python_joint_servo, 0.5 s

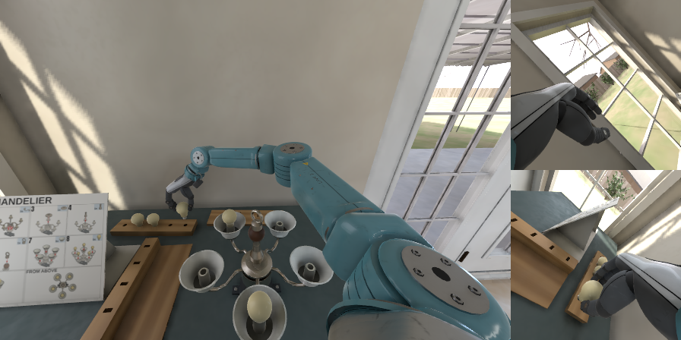R joints 110 49 -104 66 110 -49 -20, 671 -330 155, 1 0 -100, 85 53 0, 37, tips 15 20 124, 21 72 125, 4 72 125. L joints 154 43 -62 39 70 -87 -7, 534 472 700, 57 0 -82, -82 0 -57, 30, tips 16 -24 124, 21 -69 125, 4 -69 125. Torso joints 214. Base. Head -54 25. Camera 162 -75 540, 53 -74 -42, -81 -58 0
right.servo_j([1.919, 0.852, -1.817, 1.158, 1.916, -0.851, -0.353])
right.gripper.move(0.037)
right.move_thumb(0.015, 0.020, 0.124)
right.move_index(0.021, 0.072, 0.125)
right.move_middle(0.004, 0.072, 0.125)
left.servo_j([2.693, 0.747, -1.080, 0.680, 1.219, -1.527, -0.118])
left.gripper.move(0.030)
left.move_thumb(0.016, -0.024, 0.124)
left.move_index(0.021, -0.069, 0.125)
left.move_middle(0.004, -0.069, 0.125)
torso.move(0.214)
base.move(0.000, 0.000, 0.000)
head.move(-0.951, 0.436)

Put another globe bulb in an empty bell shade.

right.servo_j([1.981, 0.939, -1.682, 1.302, 2.179, -1.242, -0.942])
right.gripper.move(0.022)
right.move_thumb(0.016, 0.037, 0.120)
right.move_index(0.020, 0.061, 0.123)
right.move_middle(0.004, 0.067, 0.124)
left.servo_j([2.691, 0.749, -1.079, 0.685, 1.219, -1.527, -0.116])
left.move_thumb(0.016, -0.025, 0.124)
